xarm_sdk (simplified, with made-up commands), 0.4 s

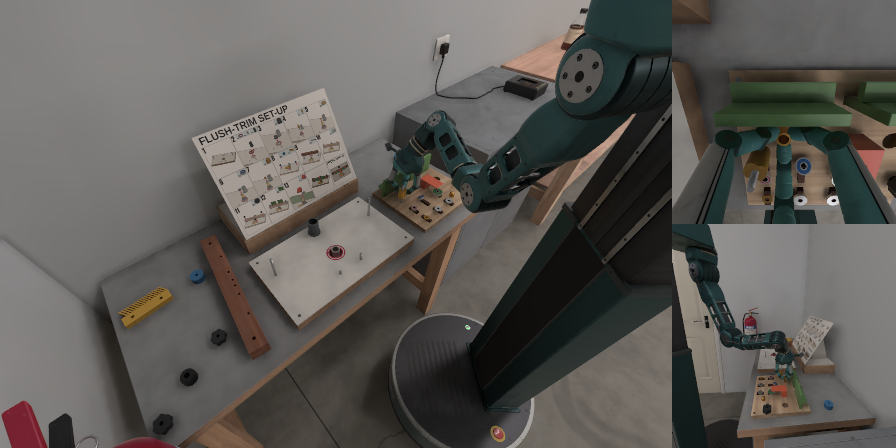R 241 -395 31, 4 -5 -100, -98 -18 -3, 11, tips 0 -15 152, 12 7 152, -11 7 152. Base. Camera 417 411 709, 5 -69 -72, -100 -3 -5
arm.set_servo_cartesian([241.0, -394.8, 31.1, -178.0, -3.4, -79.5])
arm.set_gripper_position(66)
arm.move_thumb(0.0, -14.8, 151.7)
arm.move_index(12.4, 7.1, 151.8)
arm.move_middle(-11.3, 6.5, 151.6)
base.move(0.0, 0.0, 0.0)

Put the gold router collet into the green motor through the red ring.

arm.set_servo_cartesian([240.5, -394.6, 45.0, -178.0, -3.4, -79.5])
arm.set_gripper_position(0)
arm.move_thumb(0.0, -7.2, 148.1)
arm.move_index(1.6, 1.2, 146.1)
arm.move_middle(-0.6, 0.7, 146.1)
base.move(0.2, 0.0, 0.0)
